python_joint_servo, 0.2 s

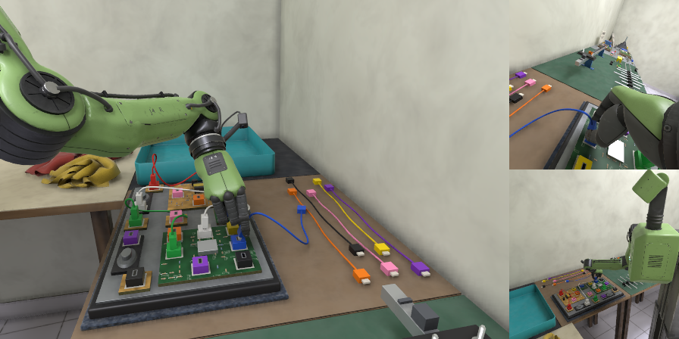R joints -2 35 89 -108 139, 324 -505 75, 13 -21 -97, -77 -64 3, 6, tips 16 32 124, 16 61 125, 7 45 63, -10 43 56. Torso joints 812. Base. Camera -140 -763 359, 85 43 -32, 45 -90 -1
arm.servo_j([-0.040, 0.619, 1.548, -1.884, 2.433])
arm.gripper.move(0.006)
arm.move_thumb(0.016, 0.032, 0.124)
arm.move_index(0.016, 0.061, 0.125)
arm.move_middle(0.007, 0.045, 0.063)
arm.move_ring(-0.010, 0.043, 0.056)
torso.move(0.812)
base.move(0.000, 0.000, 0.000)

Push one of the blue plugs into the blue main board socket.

arm.servo_j([-0.045, 0.614, 1.550, -1.882, 2.437])
arm.gripper.move(0.000)
arm.move_thumb(0.018, 0.050, 0.118)
arm.move_index(0.018, 0.044, 0.119)
